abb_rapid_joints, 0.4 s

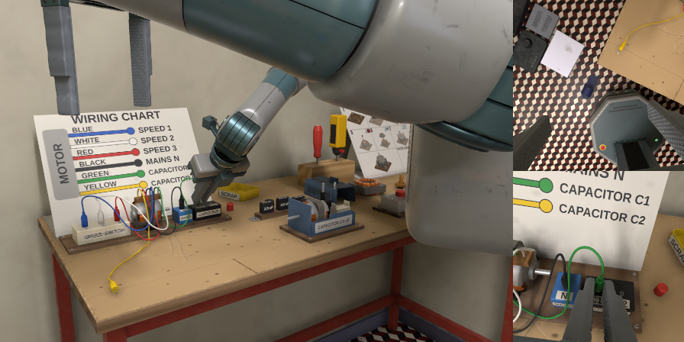R joints 96 41 -122 124 -142 91 -53, 632 -306 865, 60 -40 -69, -56 -83 0, 12. L joints 110 36 -81 113 -67 102 -100, 500 147 1133, 0 0 -100, 0 -100 0, 128. Torso joints 664. Base. Camera 100 611 1174, 37 -90 -22, -92 -38 0
T_ROB_R: MoveAbsJ [96.0,40.9,-121.7,123.7,-141.9,90.6,-52.6], vmax, fine, tool0;
T_ROB_R: g_MoveTo 11.6;
T_ROB_L: MoveAbsJ [110.3,35.9,-81.4,112.5,-66.6,102.0,-99.5], vmax, fine, tool0;
T_ROB_L: g_MoveTo 128.0;
Set_torso [663.6];
Set_base [0.0,0.0,0.0];

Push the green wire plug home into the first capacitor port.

T_ROB_R: MoveAbsJ [95.0,40.4,-122.6,122.4,-142.6,89.1,-52.1], vmax, fine, tool0;
T_ROB_R: g_MoveTo 0.0;
T_ROB_L: MoveAbsJ [110.3,35.7,-81.4,112.0,-66.6,102.2,-99.8], vmax, fine, tool0;
Set_torso [662.1];
Set_base [-0.1,0.1,0.0];
